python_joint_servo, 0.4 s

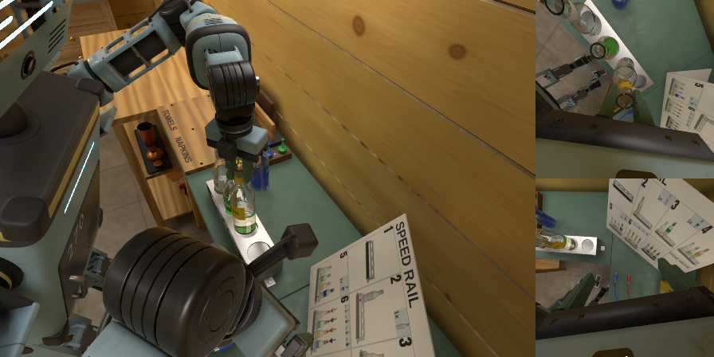R joints 125 63 -71 117 -78 91 -159, 451 -262 1187, 34 25 -91, 60 -80 0, 110. L joints 137 21 -98 102 114 -87 135, 427 46 1114, 0 0 -100, 83 -55 0, 27. Torso joints 453. Base. Camera 429 -407 1578, 9 68 -73, 99 -12 1
right.servo_j([2.175, 1.105, -1.240, 2.044, -1.369, 1.588, -2.780])
right.gripper.move(0.110)
left.servo_j([2.388, 0.364, -1.707, 1.778, 1.985, -1.516, 2.357])
left.gripper.move(0.027)
torso.move(0.453)
base.move(0.000, 0.000, 0.000)

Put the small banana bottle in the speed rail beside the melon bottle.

right.servo_j([2.173, 1.106, -1.240, 2.044, -1.369, 1.587, -2.781])
left.servo_j([2.382, 0.361, -1.718, 1.774, 1.978, -1.505, 2.352])
left.gripper.move(0.000)
